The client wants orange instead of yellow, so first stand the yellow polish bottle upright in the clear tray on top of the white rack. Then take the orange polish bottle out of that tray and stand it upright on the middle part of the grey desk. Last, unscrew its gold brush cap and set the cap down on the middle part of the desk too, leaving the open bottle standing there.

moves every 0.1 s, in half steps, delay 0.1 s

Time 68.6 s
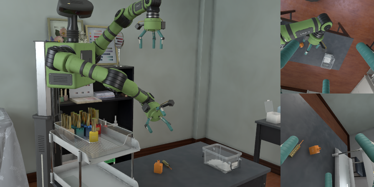C510 R526589552530534411510406468102e473538553 L514504605500600500520500598102e475463660

hold
hold
hold
hold
hold
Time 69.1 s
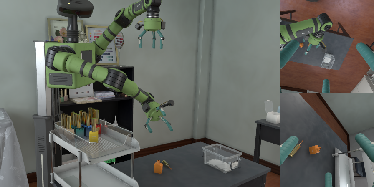C510 R526589552530534411510406468102e473538553 L514504605500600500520500598102e475463660

hold
hold
hold
hold
hold
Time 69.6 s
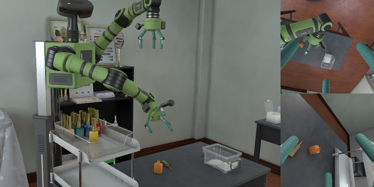C510 R526589552530534411510406468102e473538553 L514504605500600500520500598102e475463660

hold
hold
hold
hold
hold
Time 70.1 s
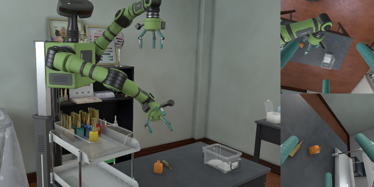C510 R526589552530534411510406468102e473538553 L514504605500600500520500598102e475463660

done
